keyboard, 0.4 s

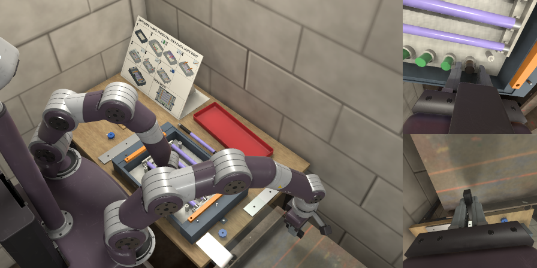R 283 1119 587, -2 100 0, -72 -2 -69, 14. L -110 1194 734, 0 100 0, 69 0 -72, 37. Base. Camera 1241, -1 75 66, 100 1 0

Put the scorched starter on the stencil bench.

R> x6 L> f8 x25
